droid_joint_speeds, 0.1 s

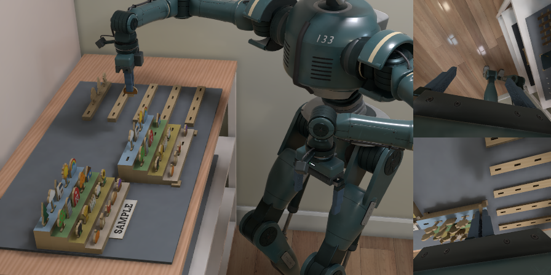R joints 75 77 -67 100 88 -99 71, 420 -430 167, 0 0 -100, -74 -67 0, 4. L joints 80 69 -80 124 -93 92 -126, 369 282 130, 0 0 -100, 0 -100 0, 110. Torso joints 370. Base. Camera 1393 1149 1129, -53 -66 -53, -77 64 -2

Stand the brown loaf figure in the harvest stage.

[-0.05, -0.18, 0.07, 0.72, 0.02, -0.05, -1.24, 1.00, 0.00, 0.00, 0.00, 0.01, 0.00, 0.00, 0.00, 0.00, 0.000, 0.000, 0.000, 0.00]
